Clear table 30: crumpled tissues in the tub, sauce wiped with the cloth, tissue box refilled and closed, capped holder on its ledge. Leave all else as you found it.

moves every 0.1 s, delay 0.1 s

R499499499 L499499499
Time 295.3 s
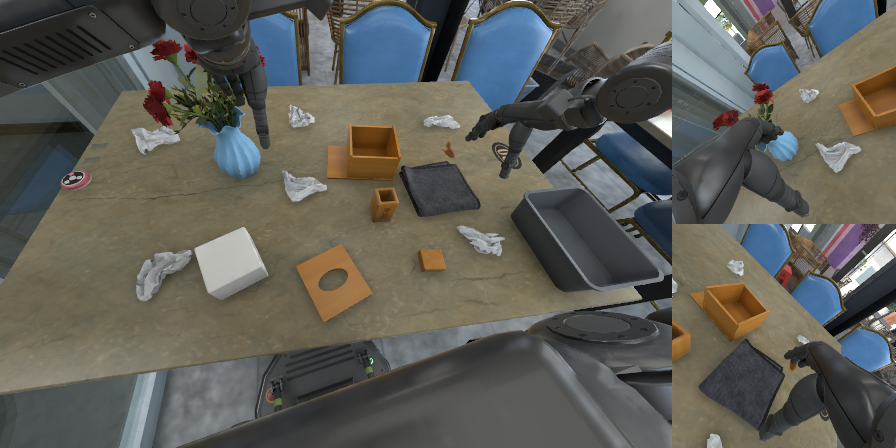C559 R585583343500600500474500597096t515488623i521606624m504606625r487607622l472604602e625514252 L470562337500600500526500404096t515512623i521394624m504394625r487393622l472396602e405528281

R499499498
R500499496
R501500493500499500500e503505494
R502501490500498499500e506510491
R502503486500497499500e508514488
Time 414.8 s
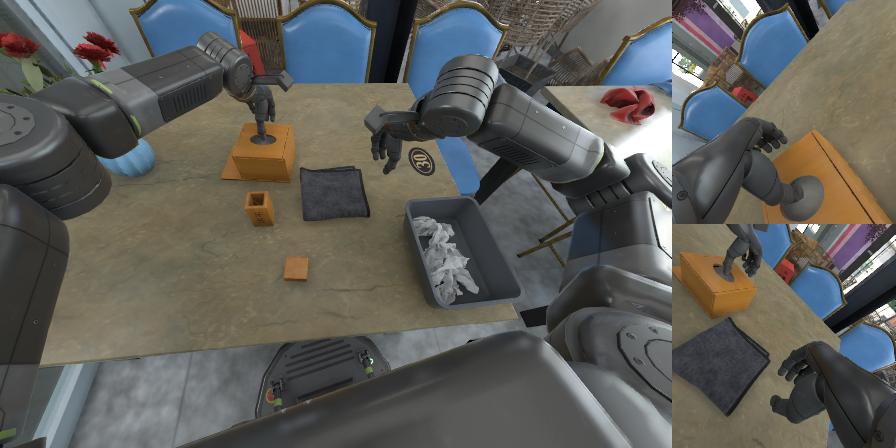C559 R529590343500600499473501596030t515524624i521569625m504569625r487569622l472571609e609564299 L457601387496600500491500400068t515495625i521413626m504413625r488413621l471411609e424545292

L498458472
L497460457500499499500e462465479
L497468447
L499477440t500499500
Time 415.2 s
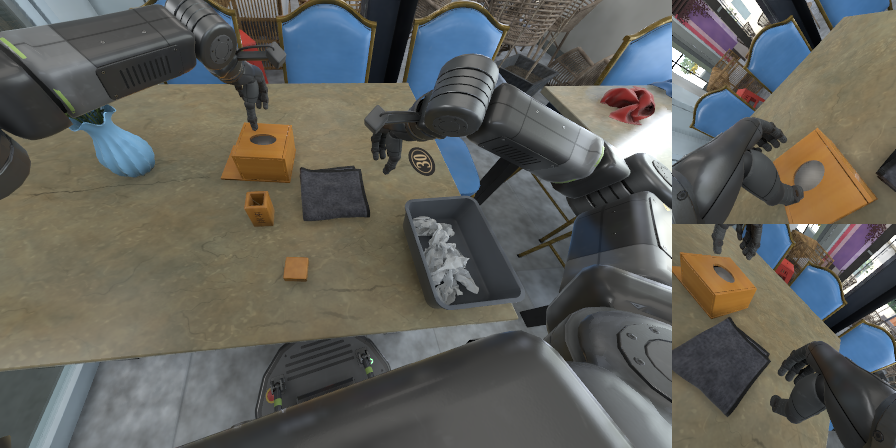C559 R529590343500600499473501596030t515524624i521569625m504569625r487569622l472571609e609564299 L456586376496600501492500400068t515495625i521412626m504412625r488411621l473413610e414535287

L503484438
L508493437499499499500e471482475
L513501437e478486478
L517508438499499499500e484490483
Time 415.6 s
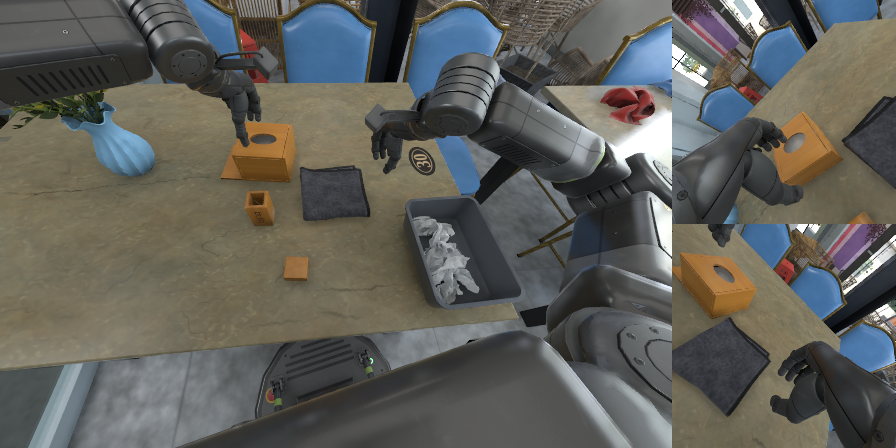C559 R530590343500600499473501596030t515524624i521569625m504569625r487569622l472571609e610564300 L458581354497600501493501400068t515495625i521412626m504412625r488411621l473413610e400526276

L520514441499499499500e490494489
L522518443e495496494
L523521444499499499500e498501499
L524523445e502503504
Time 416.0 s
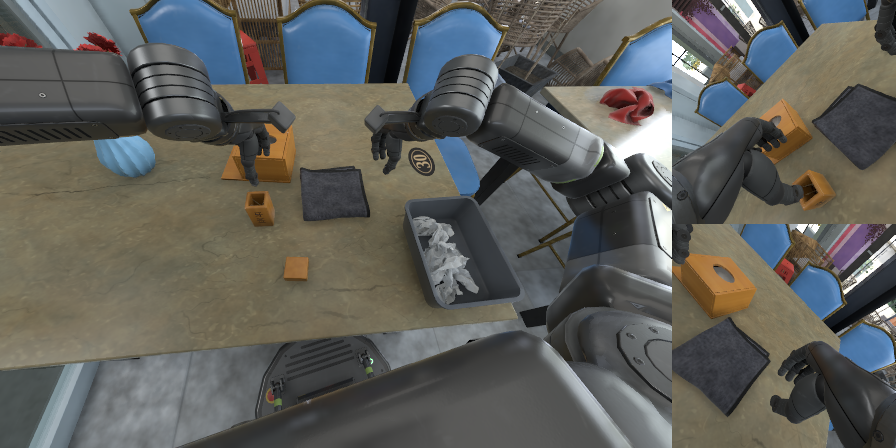C559 R530590343500600499473501596030t515524624i521569625m504569625r487569622l472571609e610564300 L465587332498600501495500400068t515495625i521412626m504412625r488411621l473413610e395523271

L524524446500499499500e508505509
L525524447e514505514
L525525446499499499500e520508518
L524524450e525509521
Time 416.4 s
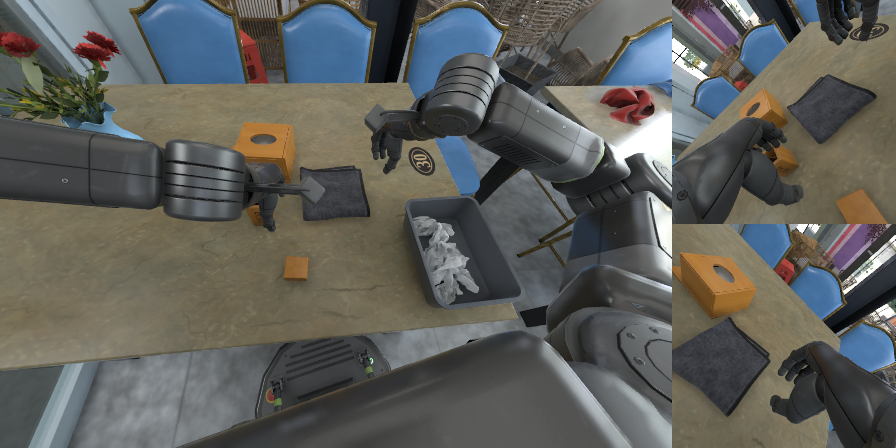C559 R530590343500600499473501596030t515524624i521569625m504569625r487569622l472571609e610564300 L474596311499600501496501400068t515495625i521412626m504412625r488411621l473413610e397524274

L522522453499499499500e528511522
L518518461e526511520
L514512470e523507515
L507508482
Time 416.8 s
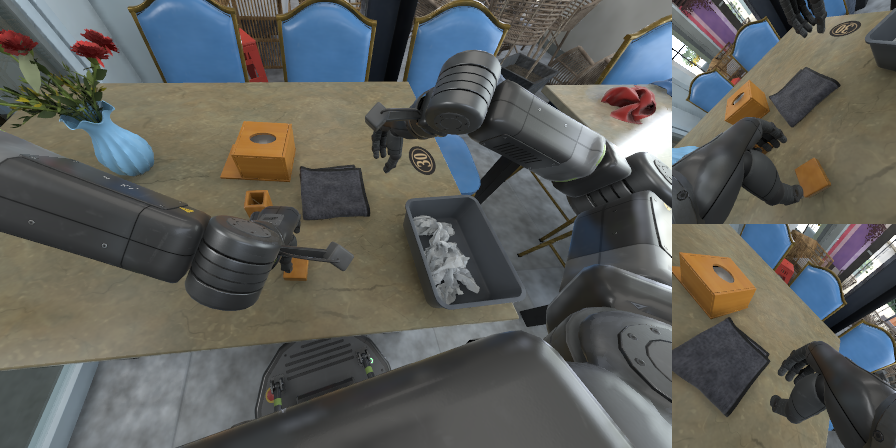C560 R530589343500600499473501596030t515524624i521569625m504569625r487569622l472571609e609564300 L482603295500600500497500400068t515495625i521412626m504412625r488411621l473413610e407527281

hold
hold
hold
hold
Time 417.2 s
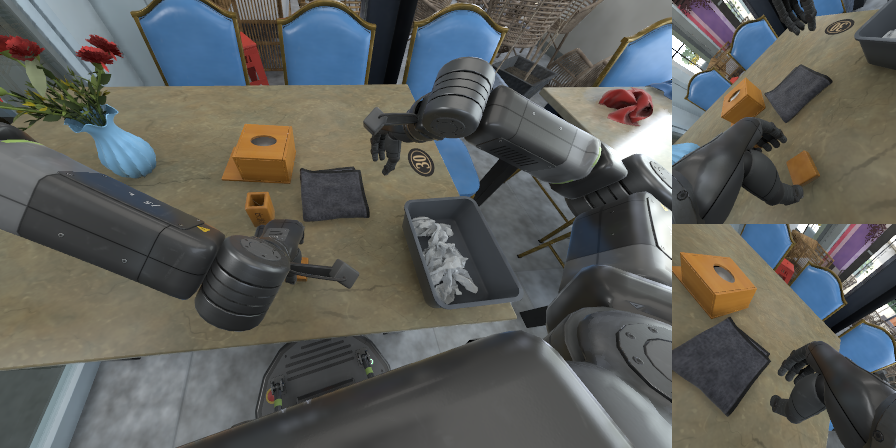C559 R529591343500600499473501596030t515524624i521569625m504569625r487569622l472571609e609564300 L483606292500600500497500400068t515495625i521412626m504412625r488411621l473413610e410529284

hold
L501508499
L501517499
L501527499
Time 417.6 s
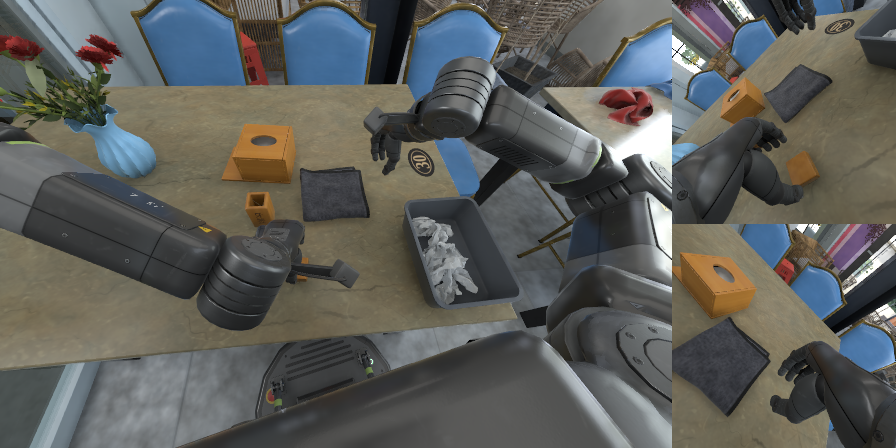C559 R529591343500600499473501596030t515524624i521569625m504569625r487569622l472571609e609564300 L483608292500600500497500400068t515495625i521412626m504412625r488411621l473413610e410530285

L500529499
L500527499e507521507
L500520499e506516505
L500511499e504509503
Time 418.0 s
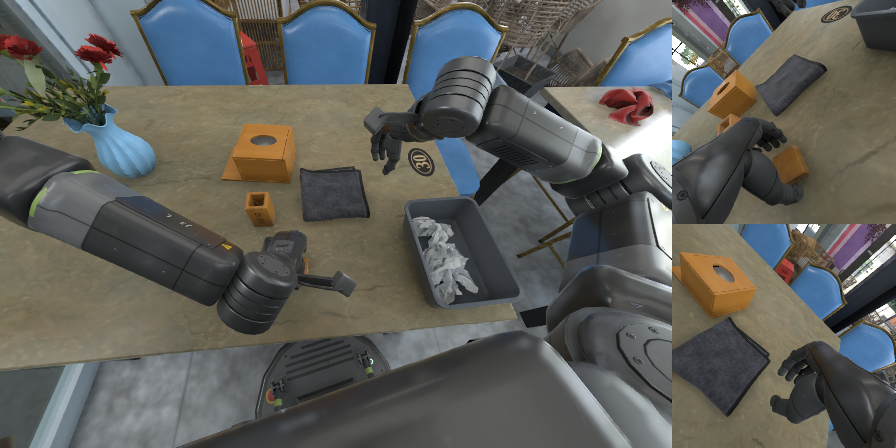C559 R529591343500600499473501596030t515524624i521569625m504569625r487569622l472571609e609564300 L484618292500600500497500400068t515495625i521412626m504412625r488411621l473413610e413538287

Le502504501
L499500499
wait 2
Lt500496500i500504500m500505500r500505500l500501499
L500500499l500501499e497508500
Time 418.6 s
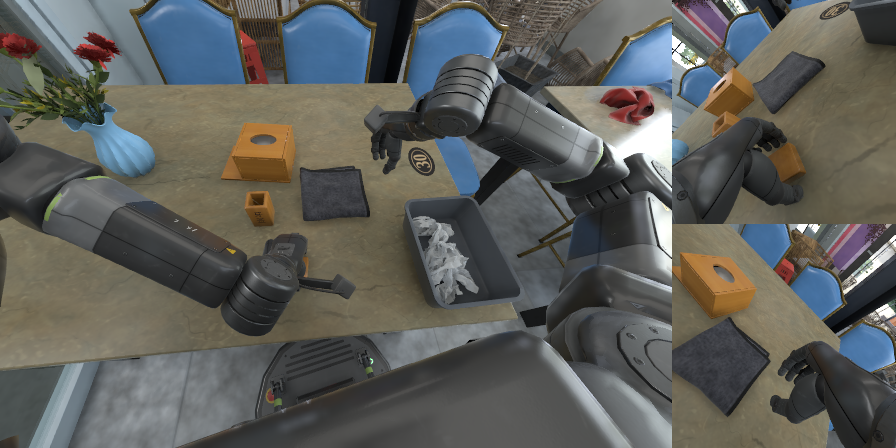C559 R529590343500600499473501596030t515524624i521569625m504569625r487569622l472571609e609564300 L484620292500600500497500400068t515495625i521412626m504412625r488411621l473413610e414540288

Lt500496500i500504500m500505500r500505500l499500499
Lt500496500i500504500m500505500r500505500l499498499
Lt500496500i500504500m500505500r500505500l499497498
Lt500496500i500505500m500505500r500505500l499496498
